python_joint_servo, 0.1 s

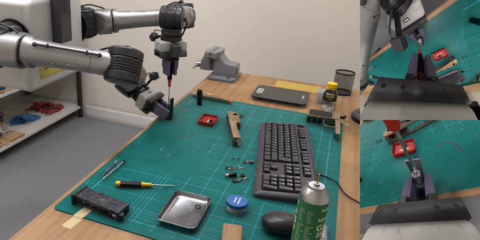R joints 88 -10 -118 107 28 -107 130, 438 109 23, 90 -8 -42, -9 -100 0, 21. L joints 95 35 -84 115 98 -97 -143, 444 109 174, 0 0 -100, 69 72 0, 14. Torso joints 326. Base. Camera 919 -1139 554, -30 87 -38, 94 34 5
right.servo_j([1.531, -0.173, -2.063, 1.875, 0.495, -1.871, 2.267])
right.gripper.move(0.021)
left.servo_j([1.661, 0.610, -1.458, 2.013, 1.711, -1.687, -2.490])
left.gripper.move(0.014)
torso.move(0.326)
base.move(0.000, 0.000, 0.000)

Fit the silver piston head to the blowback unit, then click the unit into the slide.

right.servo_j([1.533, -0.174, -2.062, 1.875, 0.496, -1.872, 2.266])
right.gripper.move(0.009)
left.servo_j([1.656, 0.609, -1.442, 2.009, 1.715, -1.704, -2.715])
left.gripper.move(0.000)
